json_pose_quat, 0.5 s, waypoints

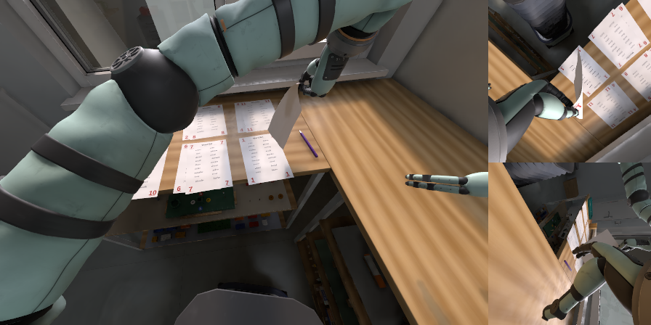R 446 -389 127, 58 0 -82, 0 100 0, 81, tips 13 -19 98, 18 98 100, 3 98 100. L 604 -88 265, 83 25 -50, 48 13 87, 0, tips 13 -38 105, 13 -48 105, 6 -37 58. Base. Head 6 36. Camera 232 -2 452, 59 9 -80, 10 -99 -4
{"right": {"position": [0.446, -0.389, 0.127], "rotation": [0.302, 0.002, 0.953, 0.001], "gripper": 0.081, "thumb": [0.013, -0.019, 0.098], "index": [0.018, 0.098, 0.100], "middle": [0.003, 0.098, 0.100]}, "left": {"position": [0.604, -0.088, 0.265], "rotation": [0.299, 0.520, 0.691, 0.403], "gripper": 0.000, "thumb": [0.013, -0.038, 0.105], "index": [0.013, -0.048, 0.105], "middle": [0.006, -0.037, 0.058]}, "base": [0.000, 0.000, 0.000], "head": [0.106, 0.628]}

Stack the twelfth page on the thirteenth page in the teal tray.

{"right": {"position": [0.448, -0.384, 0.128], "rotation": [0.301, 0.001, 0.954, -0.003], "thumb": [0.013, -0.019, 0.099], "index": [0.017, 0.097, 0.100]}, "left": {"position": [0.607, -0.082, 0.264], "rotation": [0.300, 0.520, 0.693, 0.400], "thumb": [0.014, -0.043, 0.103], "index": [0.014, -0.042, 0.104]}, "base": [0.024, 0.102, 0.196], "head": [0.107, 0.628]}
